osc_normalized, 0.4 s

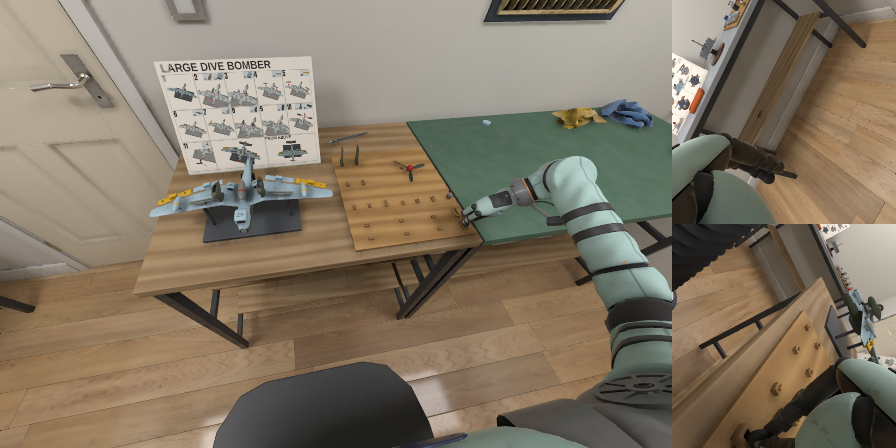R 455 -439 859, 26 7 -96, 1 100 8, 0, tips 13 33 104, 16 46 106, 6 37 57. L 147 555 904, -21 -1 -98, -15 -99 4, 81, tips 13 10 103, 18 -89 104, 3 -90 105. Base. Camera 147 -15 1338, 59 -13 -80, -18 -98 3

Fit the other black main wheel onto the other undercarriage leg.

[-0.001, 0.001, 0.115, 0.000, 0.000, 0.000, 1.00, 0.006, -0.004, -0.001, 0.000, 0.000, 0.000, 0.000, 0.000, -0.009, 0.000, 0.000, 0.000, 0.000, 0.000, 0.000, -1.00, 0.000, 0.000, 0.000, 0.000, 0.000, 0.000, 0.000, 0.000, 0.000, 0.000, 0.000, 0.000]
